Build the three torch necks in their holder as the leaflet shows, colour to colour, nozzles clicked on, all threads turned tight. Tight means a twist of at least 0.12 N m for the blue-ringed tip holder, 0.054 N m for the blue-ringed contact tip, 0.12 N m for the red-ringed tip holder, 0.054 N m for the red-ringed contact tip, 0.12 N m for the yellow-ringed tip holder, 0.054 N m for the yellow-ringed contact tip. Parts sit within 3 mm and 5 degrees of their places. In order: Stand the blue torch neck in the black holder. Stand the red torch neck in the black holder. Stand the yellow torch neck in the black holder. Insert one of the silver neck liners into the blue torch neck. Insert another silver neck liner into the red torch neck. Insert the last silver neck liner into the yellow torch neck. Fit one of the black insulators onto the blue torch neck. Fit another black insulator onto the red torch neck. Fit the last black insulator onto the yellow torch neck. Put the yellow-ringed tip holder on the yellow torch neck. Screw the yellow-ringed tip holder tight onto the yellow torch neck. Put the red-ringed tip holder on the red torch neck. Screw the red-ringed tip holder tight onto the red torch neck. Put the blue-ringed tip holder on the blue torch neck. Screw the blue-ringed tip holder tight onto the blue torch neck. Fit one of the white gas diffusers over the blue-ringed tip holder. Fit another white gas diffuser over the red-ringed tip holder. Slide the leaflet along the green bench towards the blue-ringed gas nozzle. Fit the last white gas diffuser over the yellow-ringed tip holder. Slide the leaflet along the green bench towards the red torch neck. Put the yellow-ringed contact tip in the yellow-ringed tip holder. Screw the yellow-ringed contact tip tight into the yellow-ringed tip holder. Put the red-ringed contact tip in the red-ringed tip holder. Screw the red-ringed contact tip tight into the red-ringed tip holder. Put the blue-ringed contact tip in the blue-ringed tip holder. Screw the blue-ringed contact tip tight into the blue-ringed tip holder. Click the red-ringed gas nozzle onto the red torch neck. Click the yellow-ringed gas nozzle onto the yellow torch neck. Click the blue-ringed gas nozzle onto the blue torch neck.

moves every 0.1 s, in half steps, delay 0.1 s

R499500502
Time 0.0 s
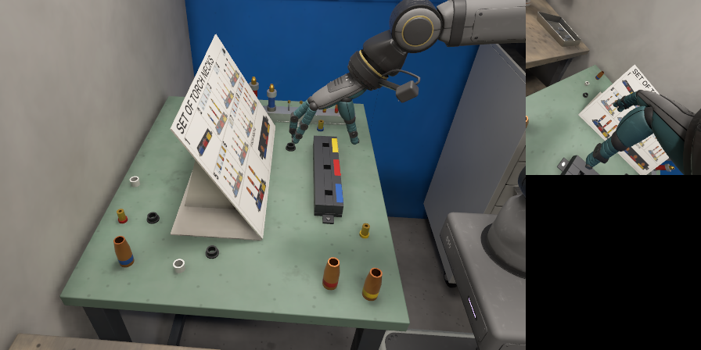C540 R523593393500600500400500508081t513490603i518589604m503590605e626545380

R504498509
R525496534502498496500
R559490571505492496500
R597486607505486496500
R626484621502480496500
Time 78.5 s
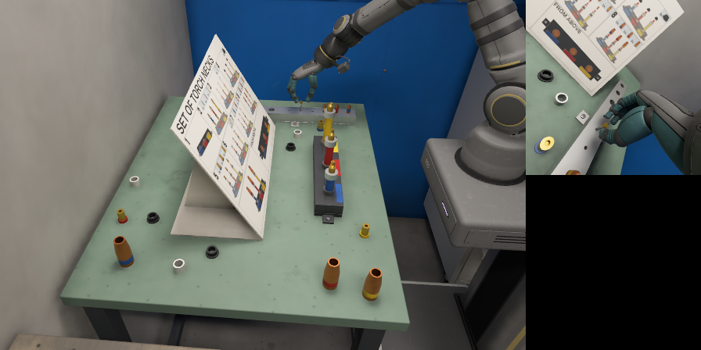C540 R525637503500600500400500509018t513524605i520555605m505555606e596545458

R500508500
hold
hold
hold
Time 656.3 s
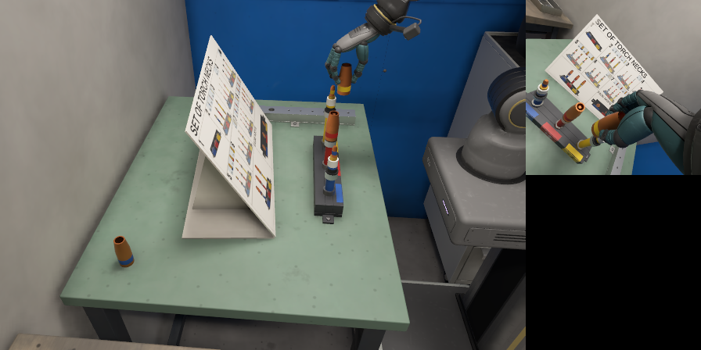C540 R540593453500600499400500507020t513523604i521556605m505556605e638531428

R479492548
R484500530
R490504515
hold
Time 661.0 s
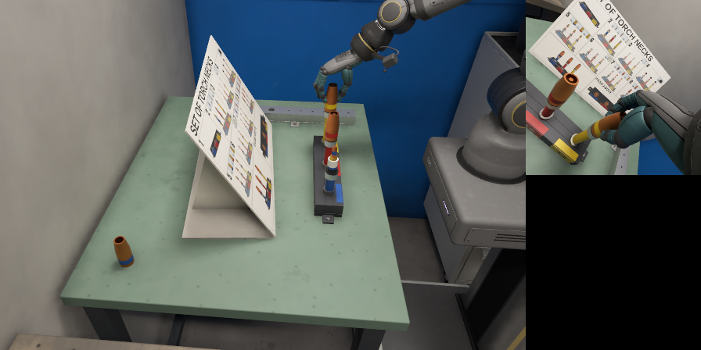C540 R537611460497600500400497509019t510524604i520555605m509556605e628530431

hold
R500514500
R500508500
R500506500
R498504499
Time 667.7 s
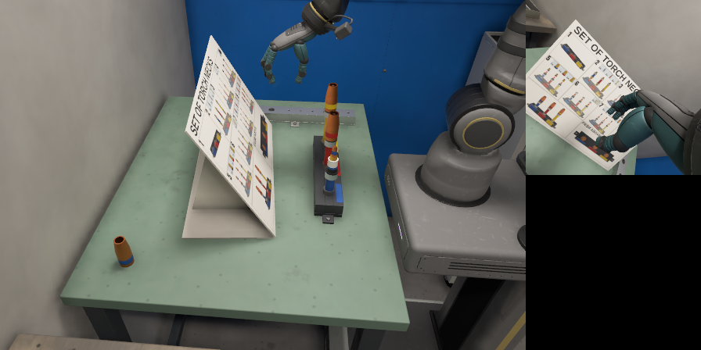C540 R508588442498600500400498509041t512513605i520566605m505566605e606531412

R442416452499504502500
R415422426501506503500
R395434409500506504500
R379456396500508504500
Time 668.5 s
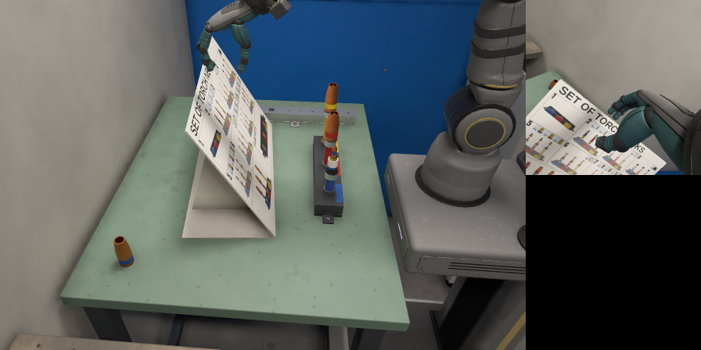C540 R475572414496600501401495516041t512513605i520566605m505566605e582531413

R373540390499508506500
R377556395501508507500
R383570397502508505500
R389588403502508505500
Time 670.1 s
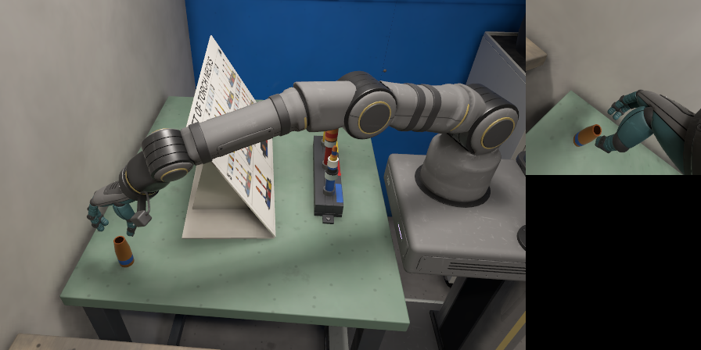C540 R431630375490599502404490526041t512513605i520566605m505566605e536578394

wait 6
R501498503
hold
hold
hold
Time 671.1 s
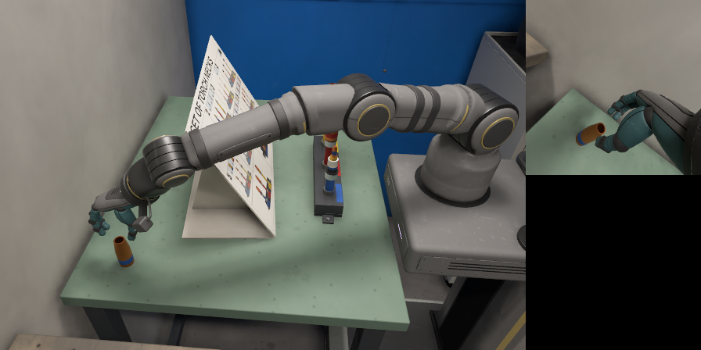C540 R431632376490599502404490526041t512513605i520566605m505566605e536578394

R502518501502500501500
R502540501
R502558501
R499560502
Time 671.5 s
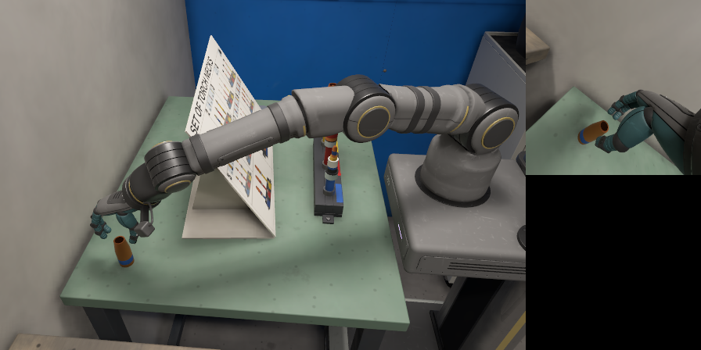C540 R431637376490599503404489526041t512513605i520566605m505566605e536580394

R499548502
R499536502
R502522501
hold
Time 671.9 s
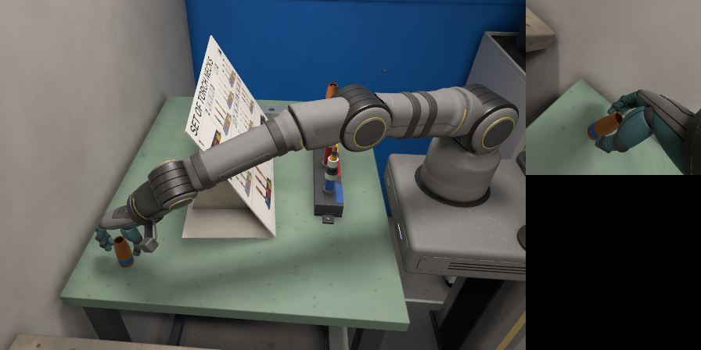C540 R431644376490599503404489526041t512513605i520566605m505566605e535584393

hold
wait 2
Rt500505500i500495500m500495500
hold
Rt500505500i500495500m500495500
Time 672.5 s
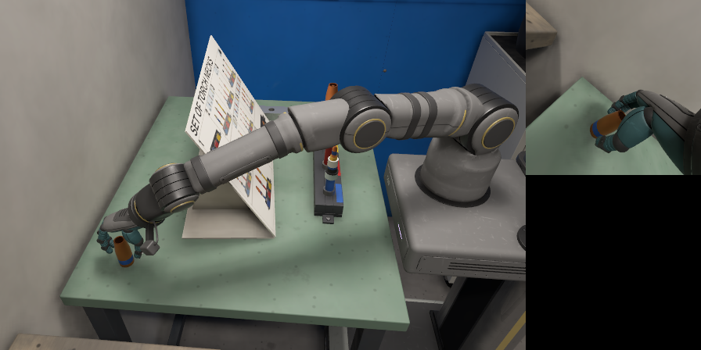C540 R431644376490599503404489526034t512516605i520562605m505563605e535583393

Rt500505500i500495500m500495500
Rt500504500i500495500m500495500
Rt500505500i500495500m500495500
Rt500505500i500495500m500494500
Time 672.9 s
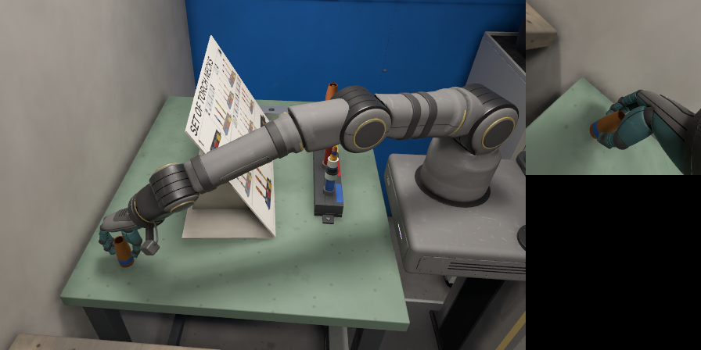C540 R431644376490599503404489526025t512520605i520557605m505557606e535583393

Rt500501500i500499500m500499500
Rt501507498i499497499m500497498
Rt501514496i499494498m500495497
Rt502517495i499492498m500492497
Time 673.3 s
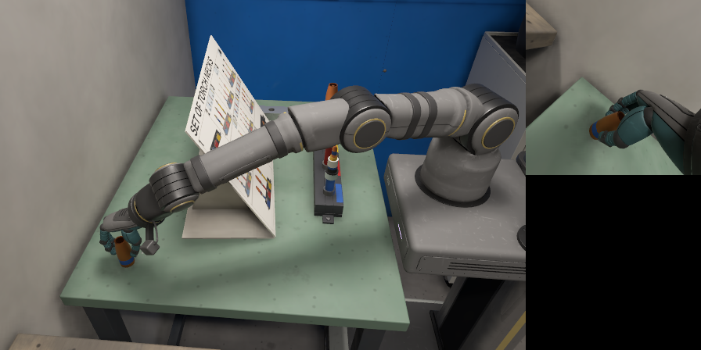C540 R431644376490599503404489526022t513521604i520556605m505556605e535583393

hold
R503486499t501511497i499494498m500494498
R508466498500502500500
R527442488500512500500
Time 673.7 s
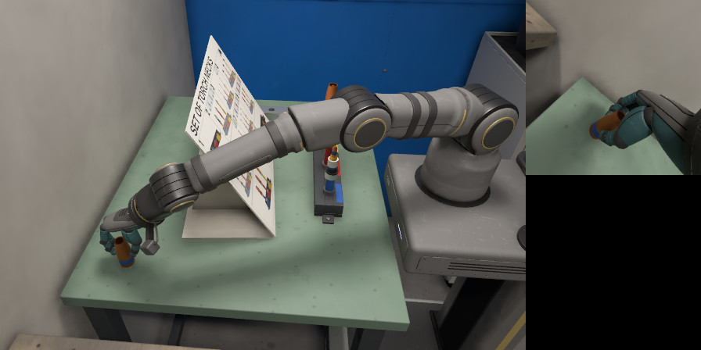C540 R432642375490599503404489526021t513522604i520556605m506556605e535582393

R560426478500528500500
R592420473500546500500t501513497i499494499m499494498
R620420476500564500500t501514497i499493499
R635426487500576500500t502516496i499492498m499493498
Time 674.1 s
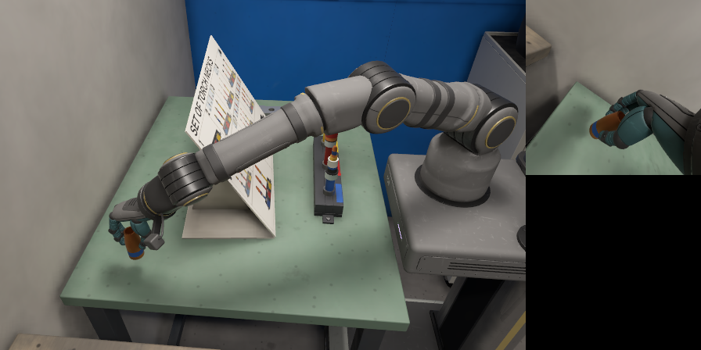C540 R443631371490599505412489545021t513522604i520556605m505555605e544567386

R643432501500582500500t502516495i499491497m500492497
R646438516501582498500
R649442531501580498500
R650446547501576498500
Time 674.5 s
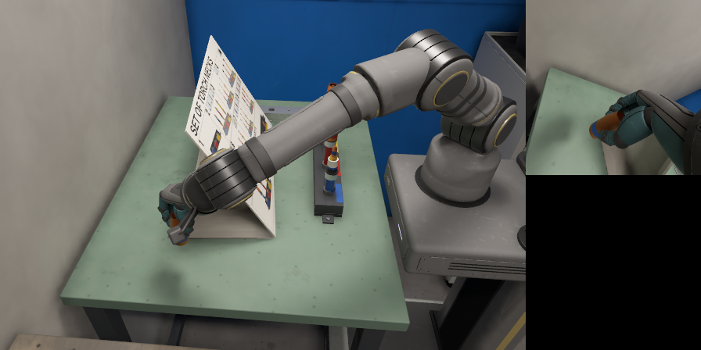C540 R467621372493599508440489580021t513522604i521556605m506555605e556554381

R649448561501568498500
R647450573501560498500
R646452584501548498500
R643454594501538498500
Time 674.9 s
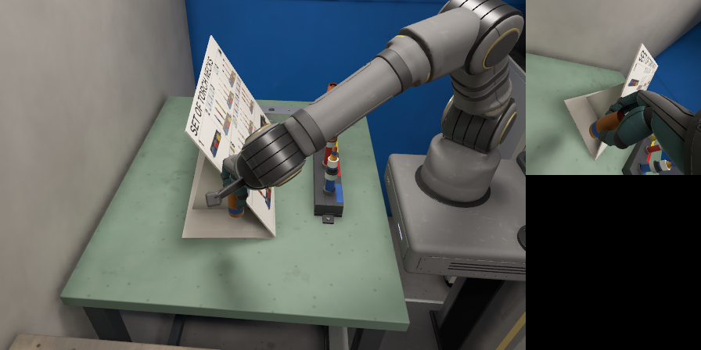C540 R494611384496599510474489596021t513522604i521555605m506555605e570541387

R639458601500526496500
R632462604500516496500
R622466603502506496500
R610470594501498498500
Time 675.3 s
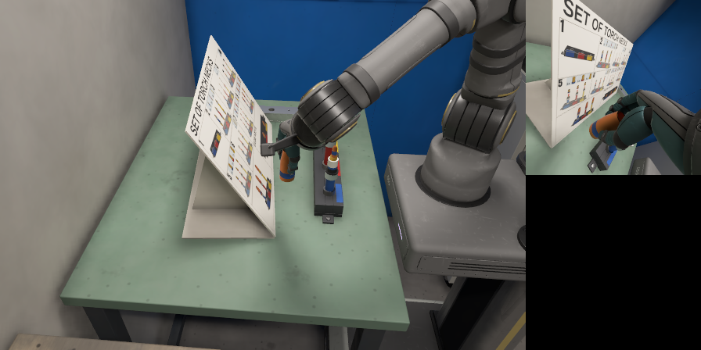C540 R514606399498599510482490598021t513522604i521555605m506555605e586531404

R596476587501492498500
R581480574501490498500
R567484561501488498500
R550490546
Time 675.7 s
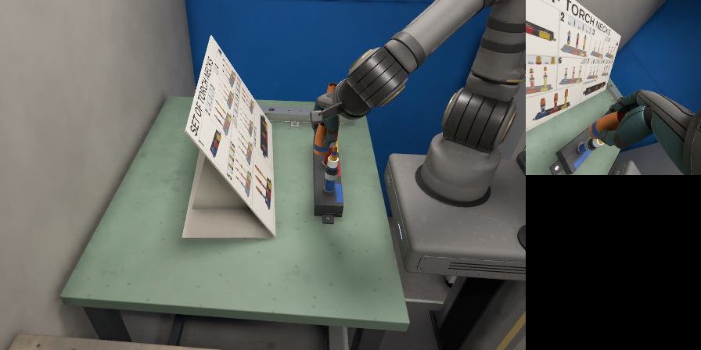C540 R528602411497599510477490597021t513522604i521555605m506555605e600531422

R534498530501494498500
R520502518
hold
hold
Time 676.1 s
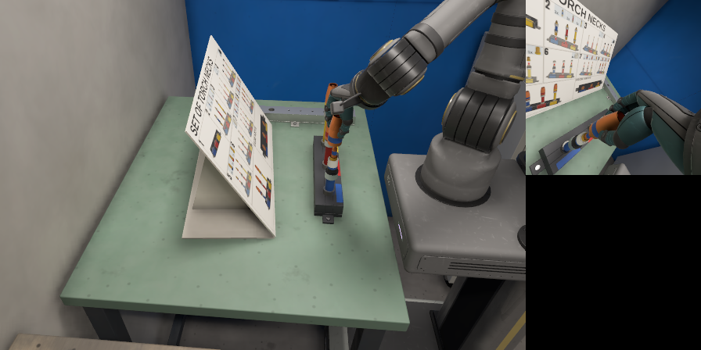C540 R533602415497599510474490596021t513522604i521555605m506555605e605532428

R499500502
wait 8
R497500501
hold
hold
hold
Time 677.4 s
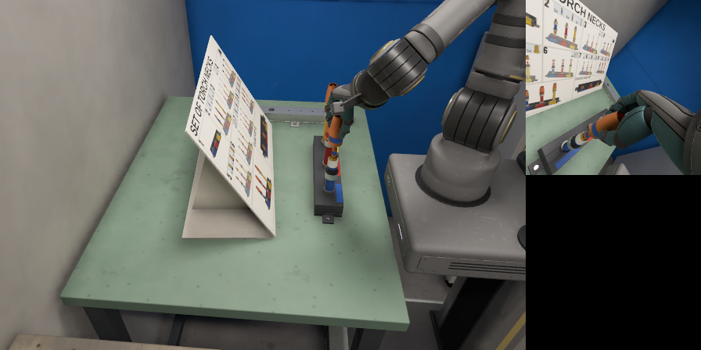C540 R533602415498599510475490596021t513522604i521555605m506555605e605532427

R499512497506500501500
R501524494514500503500
R504536489524500506500
R503538486530500507500
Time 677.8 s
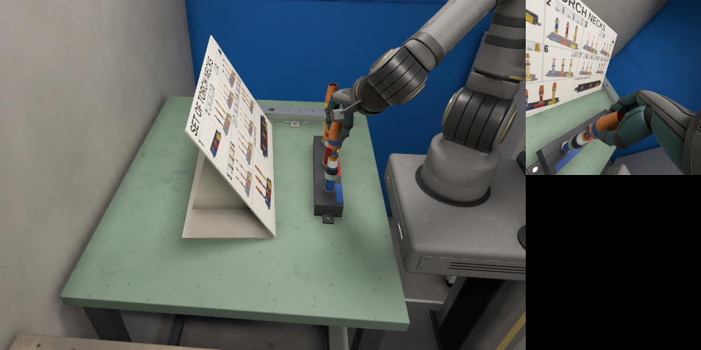C540 R533606414495598519475481595021t513522604i521555605m506555605e602531424

R502536488526500507500
R502532492518500505500
R502526496
R500518500
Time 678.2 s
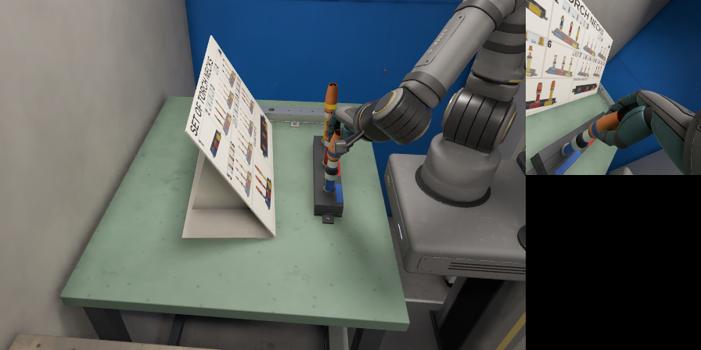C540 R534611413493596529476470592021t513522604i521555605m506555605e597530417

R499512502
R497506505
R498502508496500498500
R497502510495500497500
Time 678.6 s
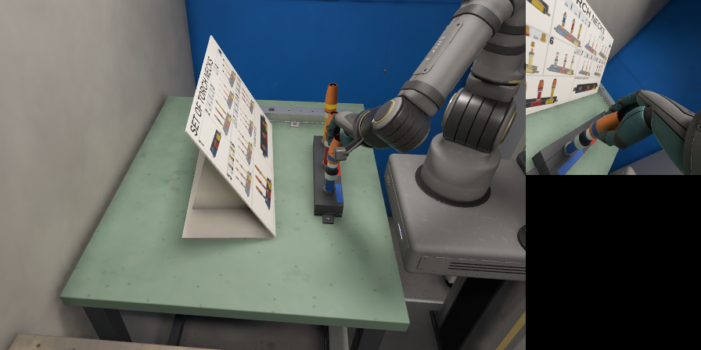C540 R534613413493596529476471592021t513522604i521555605m506555605e596530416

R496502511486500497500t501517495i498492498m499494498
R495504513478500495500
R495508513473500492500
R496512511473500492500
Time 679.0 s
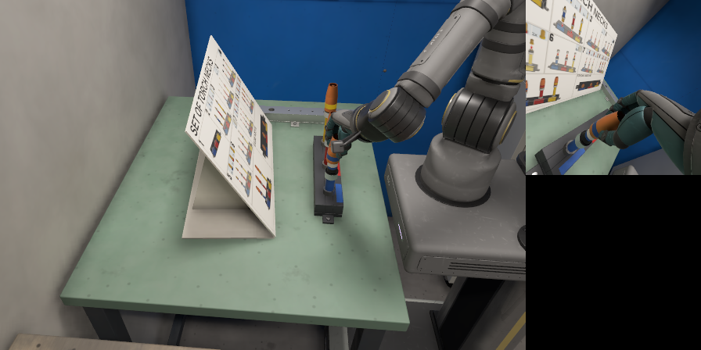C540 R533614415496599516475483595021t512522604i520556605m505555605e599530420

R498518508479500493500
R498520504
R499522502494500499500
R500520500
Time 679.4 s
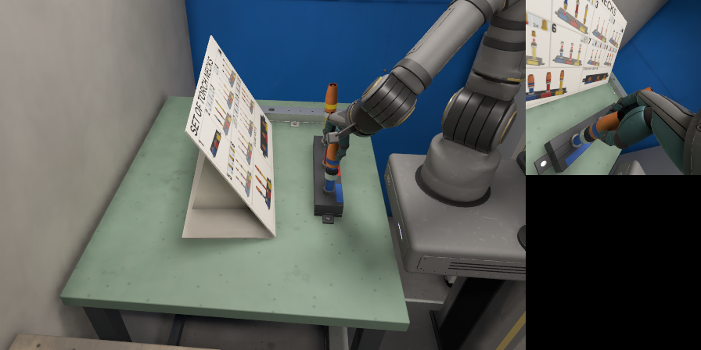C540 R533617415498600509475491596021t512522604i520556605m505555605e600530421

R499514502
R499508502
hold
hold
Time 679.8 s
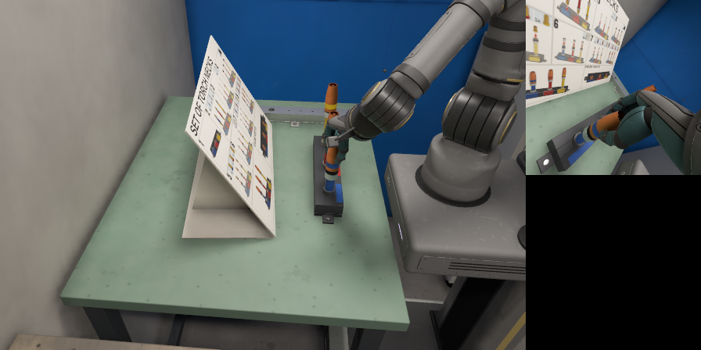C540 R533618415498600509475491596021t512522604i520556605m505555605e599530420

hold
Rt502526490i498486495m500488495
Rt505538481i497479492m500482492
R499508502t505539479i497478491m500481491
R499512502t505539479i497477491
R499516502
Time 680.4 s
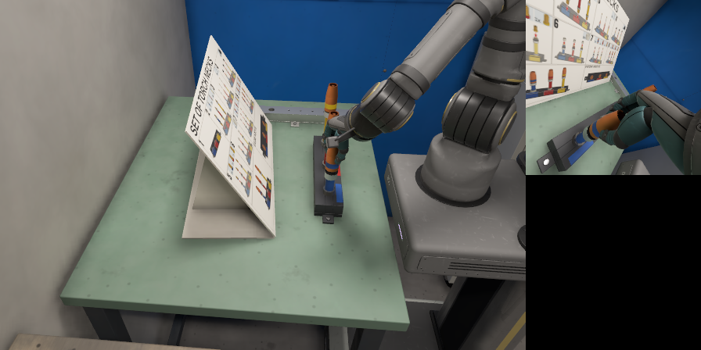C540 R533619415498600509475491596019t512523604i522554605m509555605e599530420

R497520501t506540479i494479492
R497520501
R498520499t512538479m494480490
R498518499
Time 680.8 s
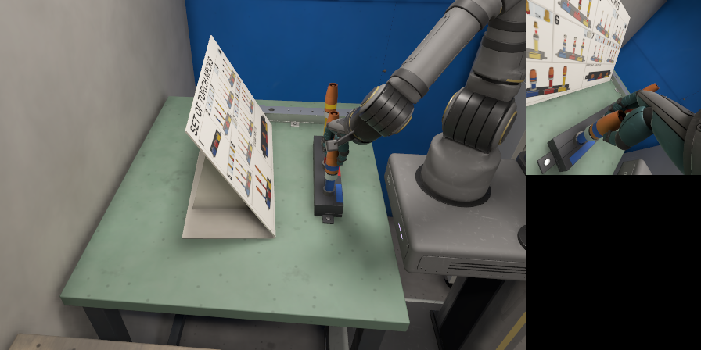C540 R533621415498600509475491596016t505525603i517554605m509554604e598530419

R498518499t516537479i499478490
hold
Rt512536480i500479491m497482491
R496508500
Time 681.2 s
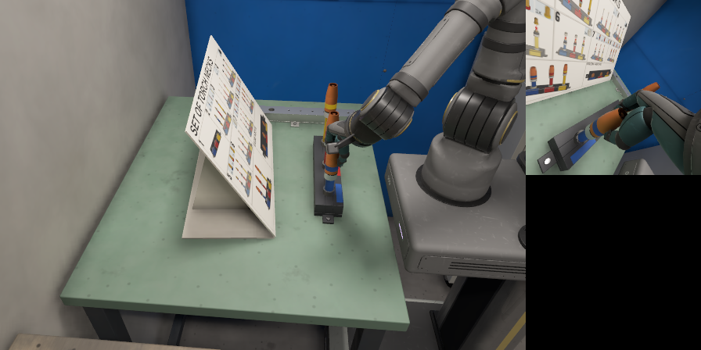C540 R534621415498600509475491596015t506527602i516555605m507553604e597530418

R496502500
R491492495t509521488i501483493m497486494
R492492493t508519489m497485493
hold
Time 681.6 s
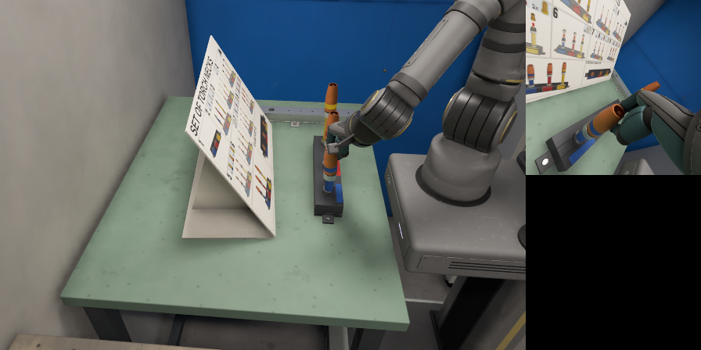C540 R534622416498600509475491596000t508543597i515546603m507548603e598530419

Rt509521487i502483492m497484492
Ri502483492
Rm498483491
Rt509521486i500482491m497481490
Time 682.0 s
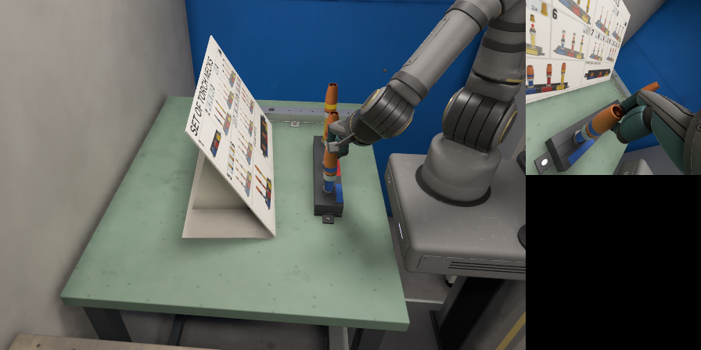C540 R534622416498600509475491596000t508544597i517547604m506548604e598530419

Ri499481491
R495496493t508517489i499484492m499484491
R501496494t506500500i500498498m499497497
R509494496t504477506i502514501m500512500
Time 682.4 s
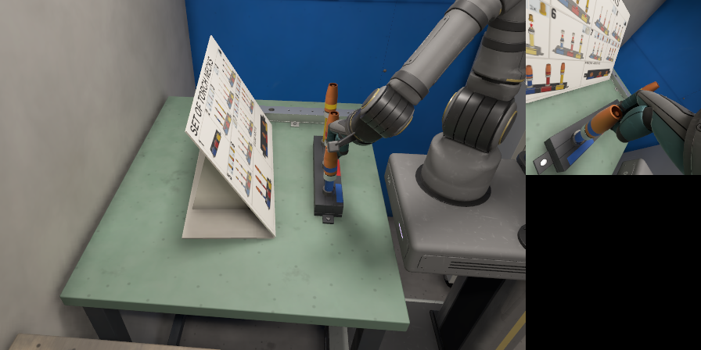C540 R534621416498600509475491596000t508544598i517547604m504548605e598530419

R517492498t503469506i502517501m501517500
R516492500t504466505i503519501m501516501
Rt503477502i501510500
Rt501493501i501503500
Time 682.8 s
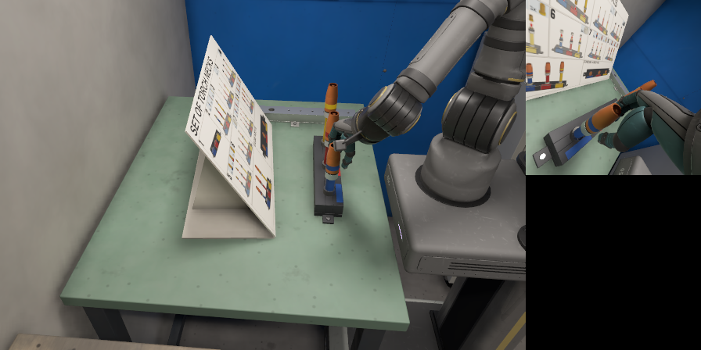C540 R537620416498600509475491596044t513509604i520567605m505565605e601531422

Rt500501500
R499498502t499504500
hold
hold
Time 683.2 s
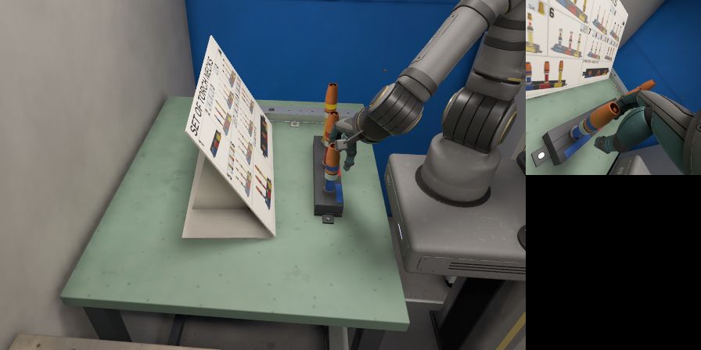C540 R537620416498600509475491596041t513512604i520566605m505566605e601531422

R499500502t500501500
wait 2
R499496502
R499480502
R499458502
R499438502
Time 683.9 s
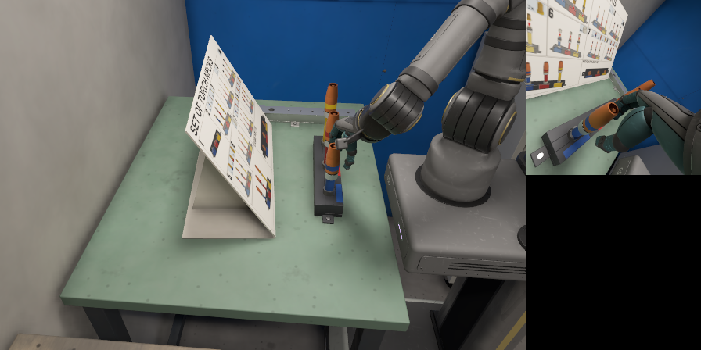C540 R537619416498600509475491596040t513513604i520566605m505566605e603531424

R499432502
R497450501
R497476501
hold
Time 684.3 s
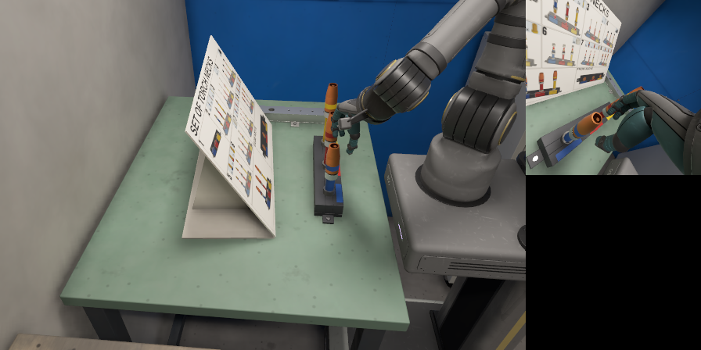C540 R537609416498600509475491596040t513513604i520566605m506566605e607532427

hold
B499500500
B491500500
B475500500
